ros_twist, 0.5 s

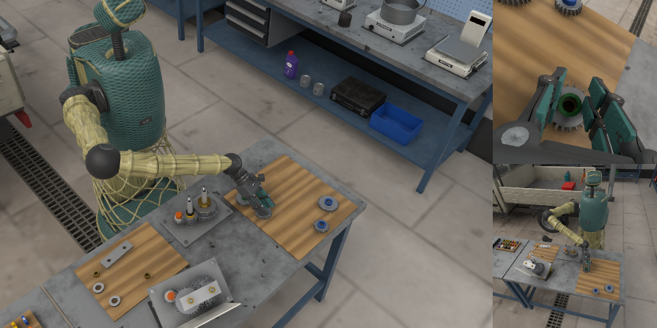R 837 156 54, 65 27 -71, 38 -92 0, 34. Base. Camera 1598 -658 1455, -51 47 -72, 64 77 5

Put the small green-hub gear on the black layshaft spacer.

twist: {linear: {x: -0.007, y: -0.015, z: 0.048}, angular: {x: 0.00, y: 0.00, z: 0.00}}
gripper: {position: 0.020}
cmd_vel: {linear: {x: 0.000, y: 0.000}, angular: {z: 0.000}}
